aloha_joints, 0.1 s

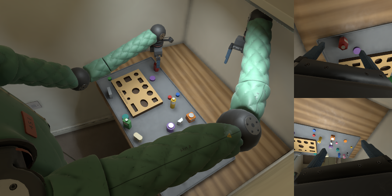R joints 73 15 -66 53 67 -110 13, 974 -127 366, -24 -13 -96, 35 -93 3, 110. L joints 31 13 -9 71 16 -101 -29, 878 331 104, 0 0 -100, -55 -84 0, 110. Torso joints 940. Camera 233 -410 1085, 34 46 -82, 79 -61 -1
[0.543, 0.222, -0.149, 1.245, 0.274, -1.755, -0.510, 1.00, 1.271, 0.261, -1.158, 0.926, 1.167, -1.917, 0.235, 1.00, 0.940]

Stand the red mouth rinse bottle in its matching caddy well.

[0.542, 0.218, -0.147, 1.241, 0.268, -1.754, -0.520, 1.00, 1.271, 0.261, -1.158, 0.926, 1.167, -1.917, 0.235, 1.00, 0.940]
